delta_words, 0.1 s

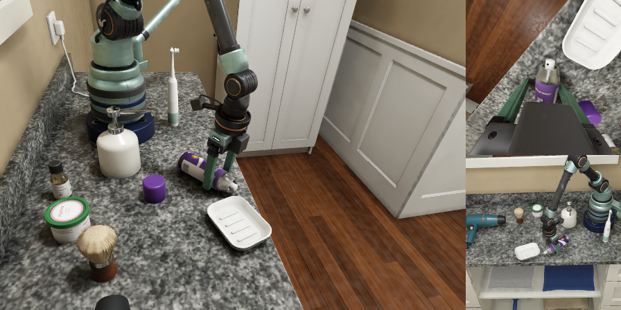R 7 443 553, -12 99 9, -58 0 -81, 62. Camera 466, 5 57 82, 100 -9 0

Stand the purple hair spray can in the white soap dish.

R left 1 away 1 tipaway 5 tipleft 7
